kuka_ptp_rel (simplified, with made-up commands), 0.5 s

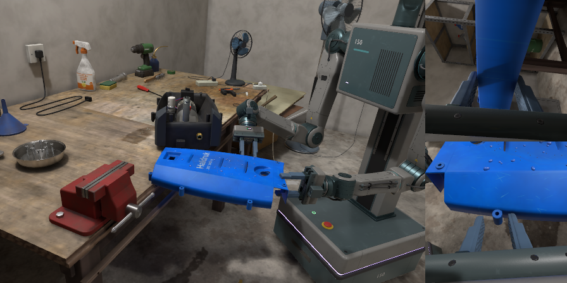R joints 12 -7 103 42 -90 -58, 573 -42 596, 30 75 -59, 93 -37 0, 34. L joints -12 -6 108 74 -14 12, 571 162 606, 98 -21 7, 6 -2 -100, 51. Torso joints 476. Camera 1095 790 1087, -37 -83 -41, -92 38 8

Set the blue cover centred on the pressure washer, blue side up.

R: PTP_REL {A1 0.07, A2 -0.15, A3 -0.05, A4 -0.14, A5 -0.12, A6 0.01}
R: GRIP(0.0)
L: GRIP(41.0)
